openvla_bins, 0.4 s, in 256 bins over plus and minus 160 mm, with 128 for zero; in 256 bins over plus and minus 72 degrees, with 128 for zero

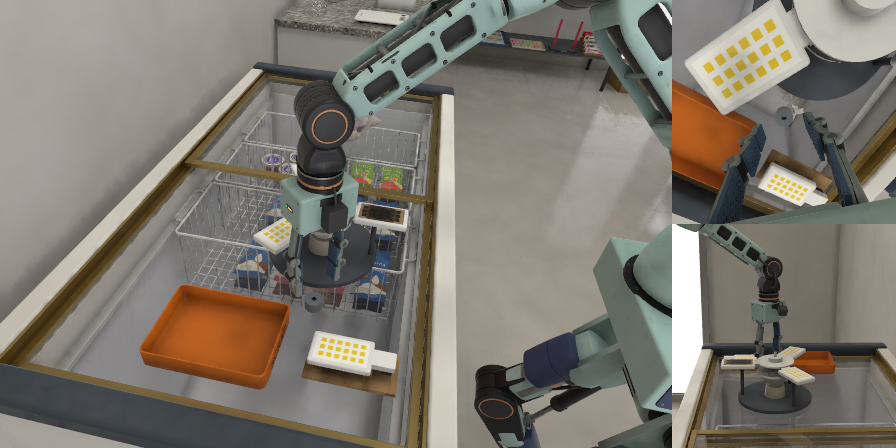R -34 83 747, -6 78 62, 83 -30 47, 58. Base. Camera 605, 6 -78 -62

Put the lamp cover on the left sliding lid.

136 50 126 126 159 153 107 128 128 128
